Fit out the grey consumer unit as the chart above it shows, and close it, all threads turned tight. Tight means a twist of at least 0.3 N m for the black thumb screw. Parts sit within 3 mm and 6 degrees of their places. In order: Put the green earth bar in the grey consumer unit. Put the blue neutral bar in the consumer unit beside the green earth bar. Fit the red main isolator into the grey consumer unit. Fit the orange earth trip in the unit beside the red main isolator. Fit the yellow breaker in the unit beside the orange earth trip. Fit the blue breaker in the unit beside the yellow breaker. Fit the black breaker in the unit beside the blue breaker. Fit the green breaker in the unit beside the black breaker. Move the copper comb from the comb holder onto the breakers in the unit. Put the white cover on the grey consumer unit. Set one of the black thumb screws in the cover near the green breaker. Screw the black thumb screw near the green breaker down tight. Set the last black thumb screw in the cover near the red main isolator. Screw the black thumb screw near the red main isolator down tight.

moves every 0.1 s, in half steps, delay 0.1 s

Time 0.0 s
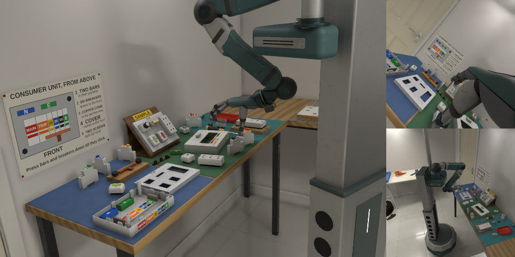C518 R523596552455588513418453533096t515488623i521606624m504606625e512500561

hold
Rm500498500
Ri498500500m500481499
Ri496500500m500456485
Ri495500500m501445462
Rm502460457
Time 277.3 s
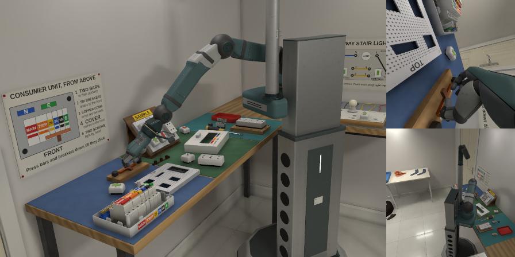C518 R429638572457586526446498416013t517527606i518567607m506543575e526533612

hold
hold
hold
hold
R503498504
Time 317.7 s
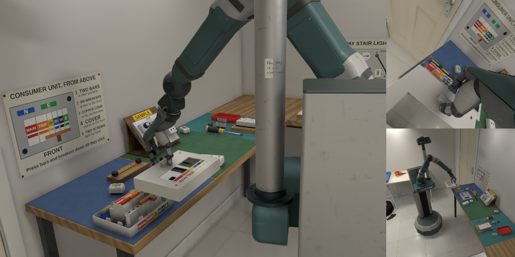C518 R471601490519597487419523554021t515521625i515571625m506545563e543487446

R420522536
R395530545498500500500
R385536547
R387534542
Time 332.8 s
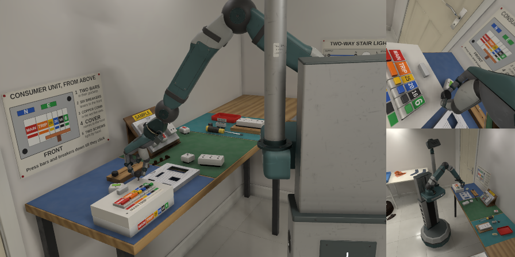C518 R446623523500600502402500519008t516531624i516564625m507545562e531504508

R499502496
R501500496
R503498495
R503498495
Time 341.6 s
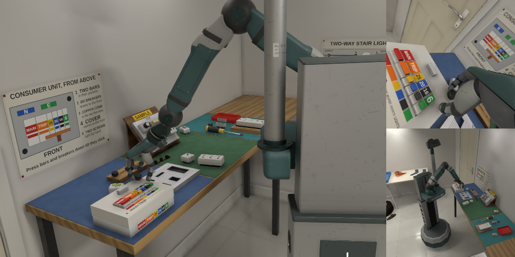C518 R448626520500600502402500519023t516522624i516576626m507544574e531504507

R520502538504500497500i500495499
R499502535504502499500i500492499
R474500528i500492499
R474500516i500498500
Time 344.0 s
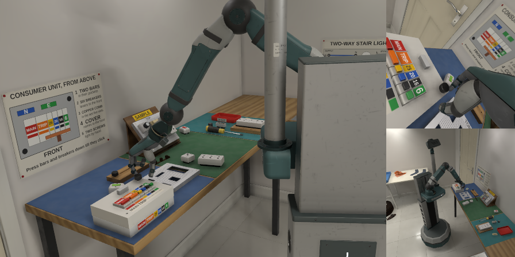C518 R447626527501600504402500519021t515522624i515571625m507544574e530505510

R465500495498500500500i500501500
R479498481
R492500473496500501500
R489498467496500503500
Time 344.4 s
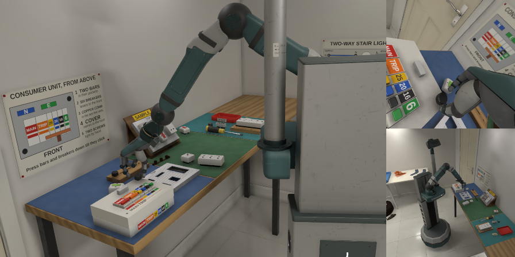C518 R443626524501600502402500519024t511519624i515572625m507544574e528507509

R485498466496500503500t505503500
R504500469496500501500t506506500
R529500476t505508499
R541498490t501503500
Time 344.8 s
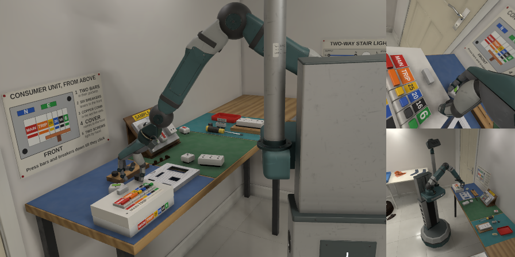C518 R444626518500600500402500519021t516522624i515572625m507544574e529506506

R537498505t499500500
R521500519502500500500
R508502529504500499500
R513502535504500499500
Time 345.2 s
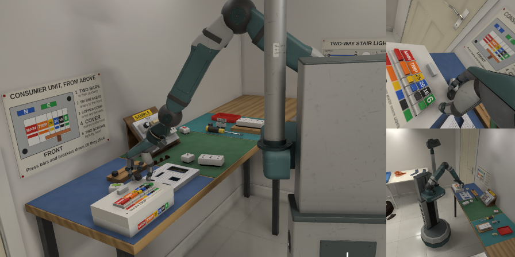C518 R448626520500600501402500519022t516522624i516575626m507544574e531504506

R519500536504500497500i499496499
R499500535504500497500i499493499
R471500526i500492499
R461500510500500500500i500497500
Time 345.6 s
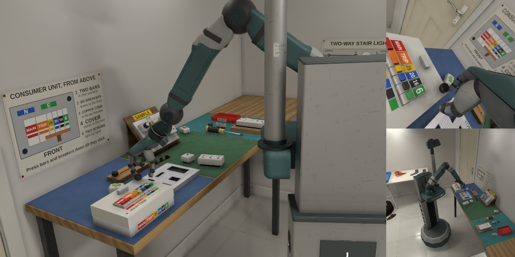C518 R447626527501600504402500519021t516522624i515572625m507544574e530505510

R465500495498500500500i501500500
R479498483496500503500i500501500
R492500473i500501500
R489500467496500501500
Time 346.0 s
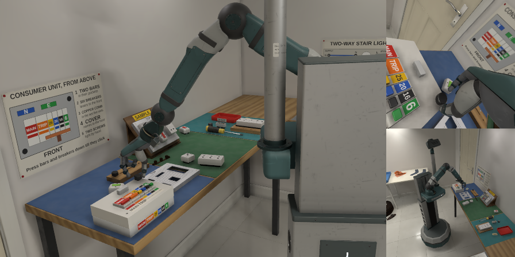C518 R443626524500600502402500519024t511519624i515572625m507544574e528507509

R485500466494500501500
R504500469t506506500
R529500476t505508499
R541498490t501503499
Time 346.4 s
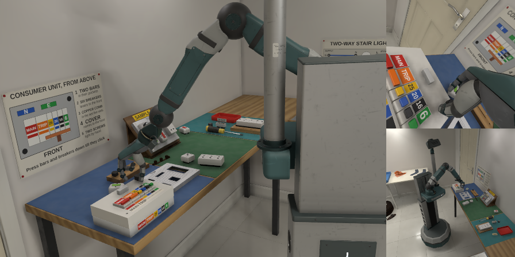C518 R443626518500600500402500519022t516521625i515572625m507544574e528507506

R537498505t499500500
R521500519502500500500
R508502529504500499500
R513500535504500497500
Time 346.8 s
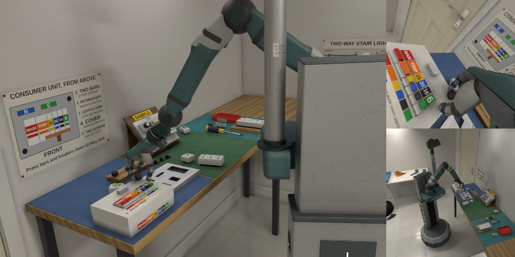C518 R448626520500600501402499519022t516522624i516575625m507544574e531504506

R519500536504500497500
R499502535i499493500
R472500528502502500500i500492500
R461500510500500500500i500497500
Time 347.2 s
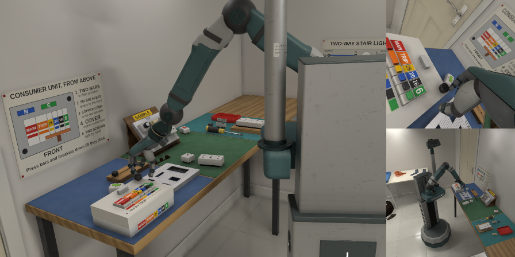C518 R447626528501600504402500519021t516521624i515572626m507544574e530505510

R467500495498500500500i501500500
R479498481i500501500
R490500473496500501500i500501500
R487500467496500501500
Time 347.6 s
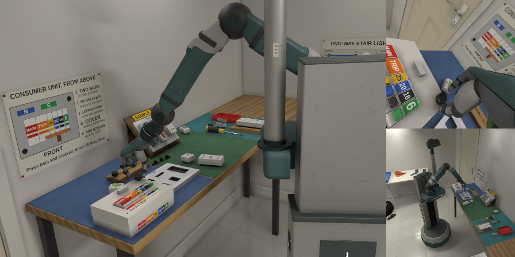C518 R443626524501600502402500519024t511519624i515571626m507544574e528507509

R485500466496500503500
R504500469496500503500t506507500
R527500476t505508500
R526498486t501503500
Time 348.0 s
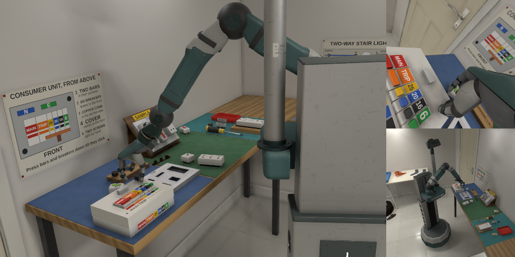C518 R443626518500600500402500519022t516521625i515572626m507544574e528507506

R511498494t499500500
hold
hold
R515500504
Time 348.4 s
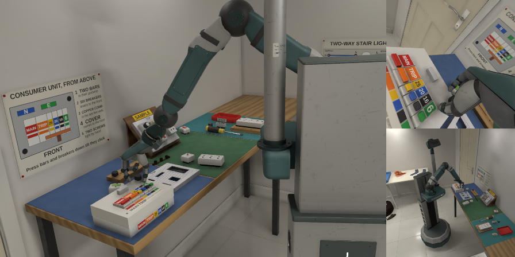C518 R445626517500600499402500519021t516522625i515572626m507544574e529505506

R528500510502500500500
R523500521504500499500
R510500529504500499500
R513500535504500497500
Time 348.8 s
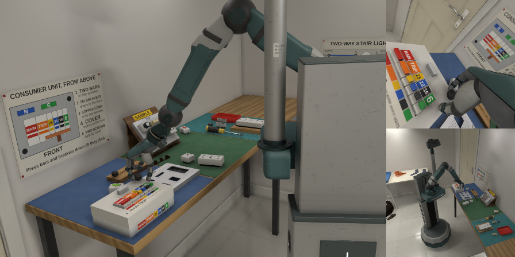C518 R449626520500600501402499519023t516522625i516575626m507544574e531504506

R519500536504500497500
R501500532i499493499
R471500526502500500500i500492499
R459500512500500500500i500497500
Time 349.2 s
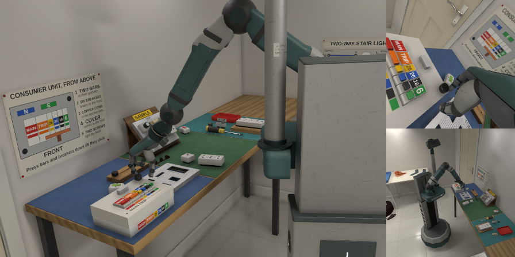C518 R447626527501600504402500519021t515522625i515571625m507544574e530505510

R465502495498500500500i500501500
R481498480496500503500
R492500473
R487498467496500501500
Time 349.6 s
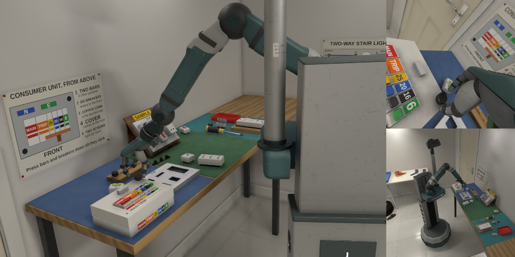C518 R443626524500600502402500519024t511519625i515572625m507544574e528507509

R485498466494500501500
R504498469t506506499
R529500478t505508499
R541500492t501503499
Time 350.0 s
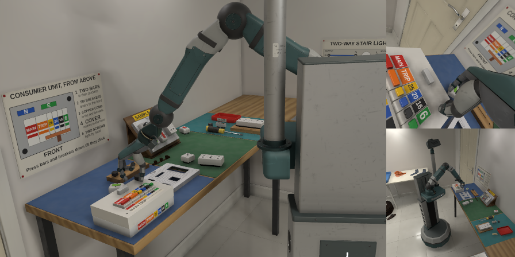C518 R443626518500600500402500519022t516521624i515572625m507544574e528507506

R537500505t499500500
R521500517502500500500
R510500527504500499500
R513500535504500497500
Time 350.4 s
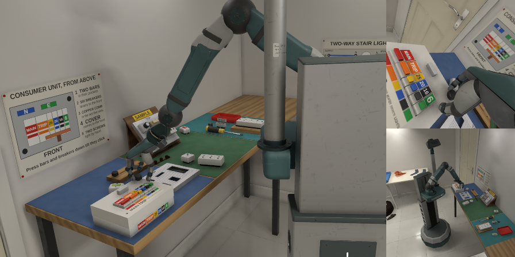C518 R449626520500600502402499519023t516522624i516576626m507544574e531504507

R518500538504500497500i499495499
R499500535i500492499
R474500528502502500500i501492499
R459500510500500500500i500498500
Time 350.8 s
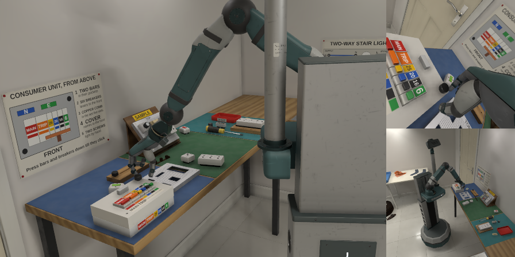C518 R447626527501600504402500519021t515522624i515571625m507544574e530505510

R465500495498500500500i500501500
R479498481
R492500473496500501500
R489500467496500503500
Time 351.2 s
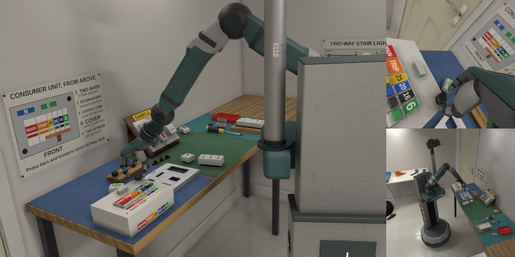C518 R443626525501600502402500519022t511520624i515572625m507544574e528507509

R485500466496500503500t507502500
R503498467496500501500t511505501
R529498474t510508500
R541500492t503504500
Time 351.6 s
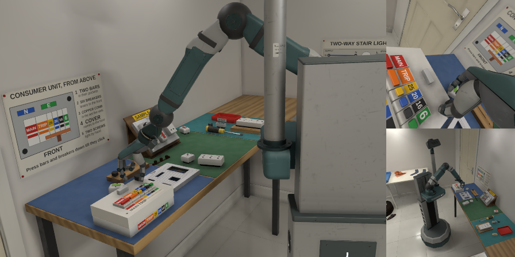C518 R444626518500600500402500519021t517521625i515572625m507544574e529506506

R537500507t499500500
R521500519502500500500t498499500
R508500527504500499500t498499500
R513500535504500499500i499499500
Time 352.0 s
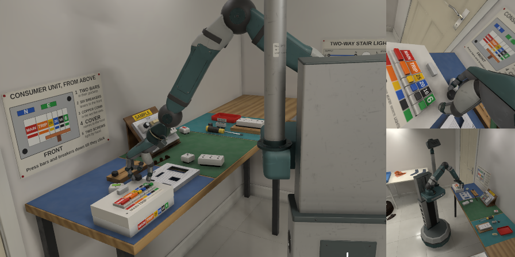C518 R449626520500600501402500519022t516522624i517573625m507544574e531504506

R518500542504502499500t499500500
R500500544504502497500
R479500535i498491500
R476500518i499496500
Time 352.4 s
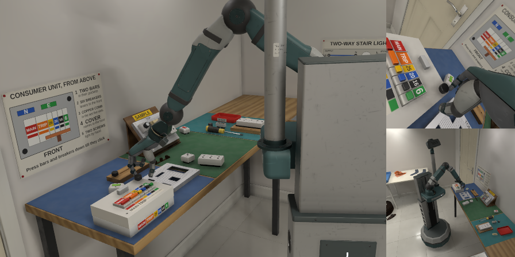C518 R448626528501600504402500519022t515521624i515572625m507544574e530505510

R491502505i500499500
Ri501501500
R502498500
Ri500501500
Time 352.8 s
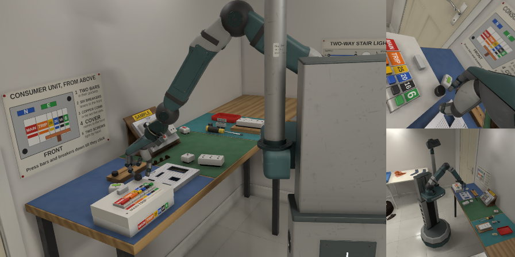C518 R446626528501600504402500519021t515521624i515572626m507544574e530506510

hold
R499500494
R499500482498500500500
R498500472506488499500t500501500i500499500
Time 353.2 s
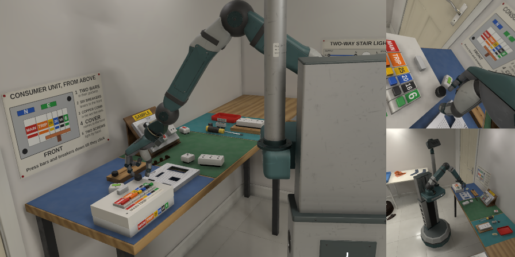C518 R446626526501600503402500519022t515521624i515572626m507544574e530506509

R498500470522464499500
R499502476536448499500
R500502484541444502500
R505502489543446506500
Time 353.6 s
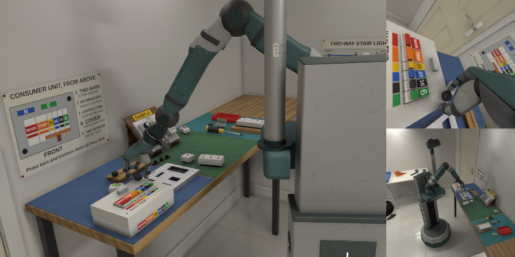C518 R446626523497597522400499491020t515522624i515572626m507544574e529505507

R507504493546450510500
R505504493536462511500t500505500i500495500
R503502495517482506500
Rt500505500i500494500
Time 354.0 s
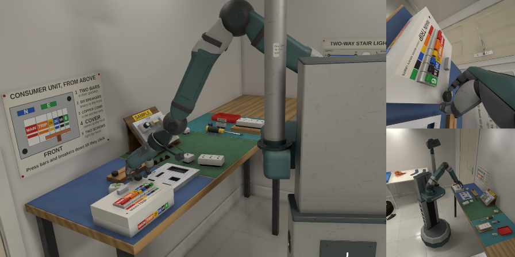C518 R446627522480587546409500460015t515526624i515568626m507544574e529505505

R500500500500500500500t500505500i500494500
R500500500t500504500i500497500
Rt500504500i500500499
Rt500509498i501488497
Rt502528489i505469488m500500497
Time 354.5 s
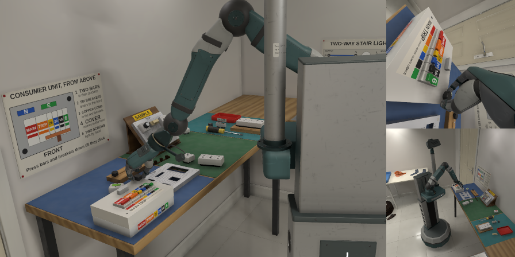C518 R446627522480587546409500460009t515530625i515565626m507544574e529505505

Rt506543476i510455474
Rt507546472i511453469m500500497
R500498502490510497500t507547471i511452468m500500497
R497496505470530490500m500500497
R493496507458546488500t507545472m500500497
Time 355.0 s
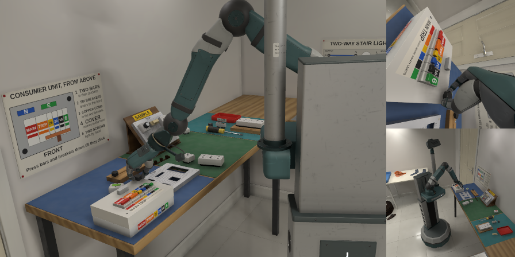C518 R446627522484590541406499465006t515533624i515564625m507544570e529505505

R493496509454552492500m500500497
R497496510457556496500
R498496512458558500500t513547471i511453469m500500497
R500496514458558504500
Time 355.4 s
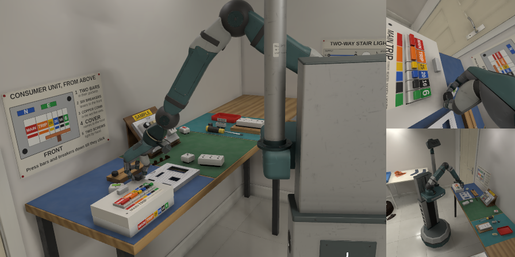C518 R446627522499599516400499498006t508532623i516563625m507544566e529505507

R504498516461558510500i510454470m500500497
R506498515462558514500
R508498515462556518500t521545472m500501499
R510500517461556522500
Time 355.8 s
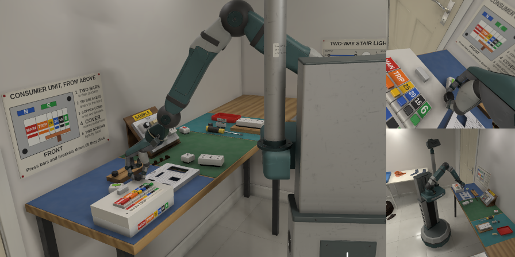C518 R446627521491598484410499544003t502535622i517562625m507544563e530505509

R512502516462554528500
R510502515469542525500t525543473
R508502513484522512500
Rt526541474i509452468
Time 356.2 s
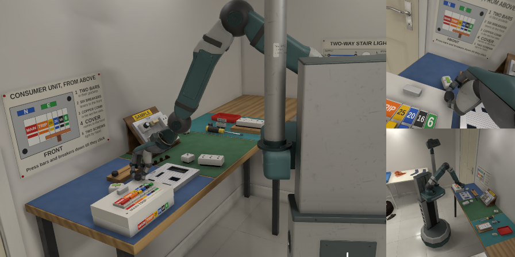C518 R446626522468589468430500571002t503537621i518565626m507545563e530506510

Ri510451467
hold
Rt515523491i503471488
Rt500501500i501500500
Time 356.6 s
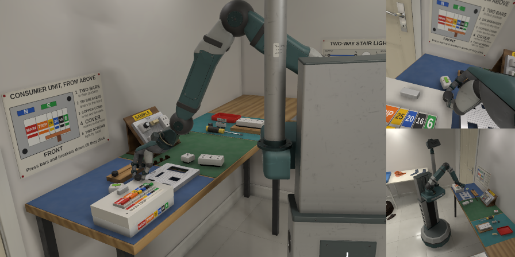C518 R446626522467589468430500572003t504537621i517564626m507545563e530506510

R503502506t500499500i501503500
Rt500498500i501505500
Rt503489501i500508500m500499503
Rt507487502i498507500m500499507
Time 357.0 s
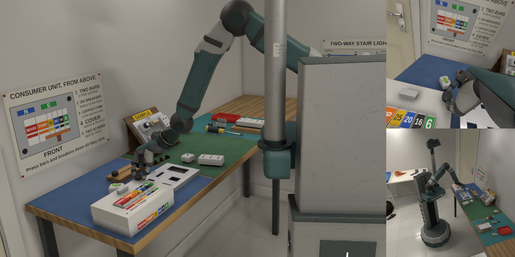C518 R446626523467589468431500572010t505532622i518570626m507545564e530506510

Rt510486502i498502499m500498507
Rt510490502m499500506
R498500500511486492500t506497501i499498500m499500504
R493498497529462478500t501502500m500500503
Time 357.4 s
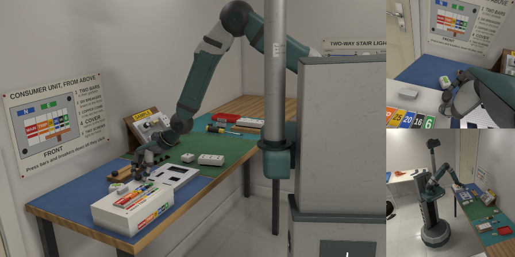C518 R446627523468589468430500571024t516518624i516572625m506543571e530506510

R491494495540444470500t499504500m500500502
R493496493544436471500
R495498491546434479500t499502500
R497498490546432485500
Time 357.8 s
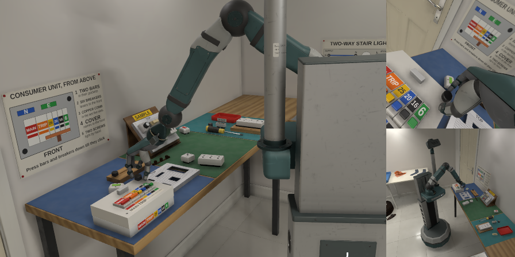C518 R446626523495599490407499536021t516522624i515571626m506543574e530505509

R501500490549432491500
R503500490550432497500
R505502489553434505500
R507502491554438512500
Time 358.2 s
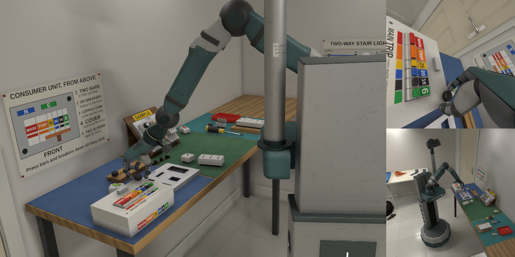C518 R446626522493595531402499480020t515522624i515571626m506543574e529505506

R505502493542454512500t500504500i500494500
R503502495521478505500
Rt500504500i500494499
R500500500500500500500t500504500i500494500
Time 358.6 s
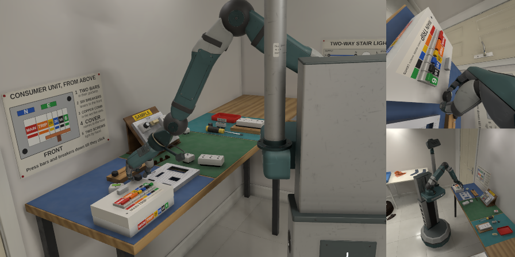C518 R446626522480587546409500459014t515526624i515566626m506543574e529505505

Ri500499500
Rt500504500
Rt500504500
Rt499500500i500497499
Rt502518494i503478493m500500499
Rt504536483i507462481m500500497
Rt507547473i510453470
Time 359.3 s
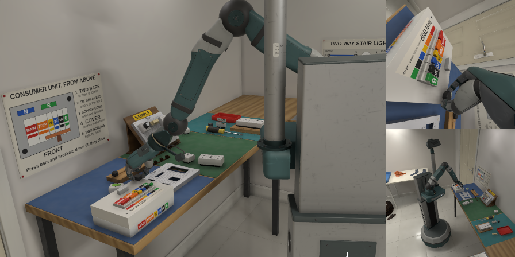C518 R446627522480587546409500460008t515531624i515563625m506544573e529505505

Rt507546473m500500497
Ri510454470m500500497
Rm500500497
R500498500496504499500m500500497
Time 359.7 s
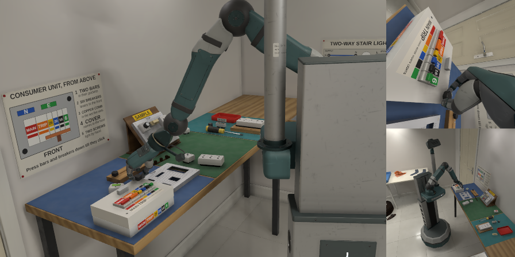C518 R446627522480587546409500460007t515532624i515564625m506544569e529505505

R498498502489510495500
R499498504485516494500m500500497
R499498504483518494500
R499498504483518494500t509545473m500500497
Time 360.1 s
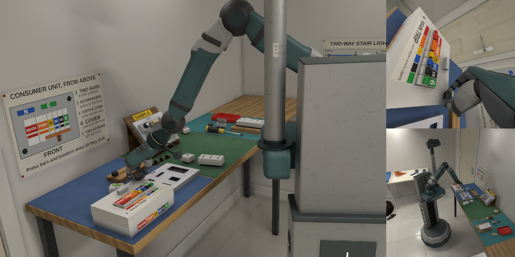C518 R446627522486591540405500467007t513532624i516564625m506544566e529505505

R499498504483520494500
R499498506483520496500
R499498506483520496500t512546472m500501499
R499498506483520496500
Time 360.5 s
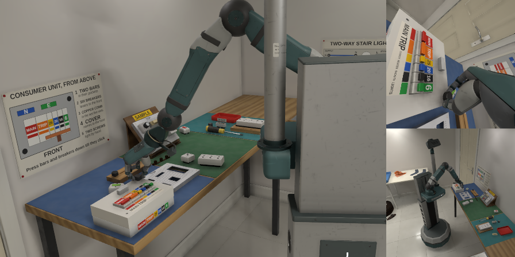C518 R446627522495596528401499483007t511531624i516563625m506544563e529505506

R499498508484520498500
R499498508486520498500
R499498508486520498500
R499498508484522498500
